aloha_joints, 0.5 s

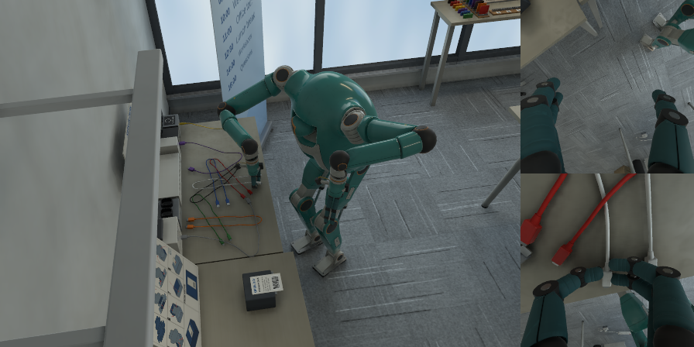R joints 73 42 -65 114 68 -92 -146, 372 -70 758, -7 2 -100, -64 -77 2, 7, tips 0 -13 129, 12 10 129, -12 11 131. L joints 83 122 -60 126 -68 82 -122, 332 422 995, 1 1 -100, -86 -51 -1, 126, tips 0 75 145, 12 -74 147, -12 -74 147. Torso joints 430. Base. Camera 1191 1276 2312, -39 -62 -69, -82 57 -5
[1.454, 2.128, -1.046, 2.199, -1.191, 1.434, -2.122, 1.00, 0.000, 0.075, 0.145, 0.012, -0.074, 0.147, -0.012, -0.074, 0.147, 1.273, 0.735, -1.133, 1.994, 1.189, -1.605, -2.554, 0.05, 0.000, -0.013, 0.129, 0.012, 0.010, 0.129, -0.012, 0.011, 0.131, 0.430, 0.000, 0.000, 0.000]

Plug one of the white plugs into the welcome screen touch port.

[1.454, 2.127, -1.047, 2.199, -1.192, 1.434, -2.122, 1.00, 0.000, 0.075, 0.145, 0.012, -0.074, 0.147, -0.012, -0.074, 0.147, 1.322, 0.755, -1.087, 2.039, 1.265, -1.658, -2.522, 0.00, 0.000, -0.006, 0.126, 0.012, 0.005, 0.127, -0.012, 0.005, 0.128, 0.430, 0.000, 0.000, 0.000]
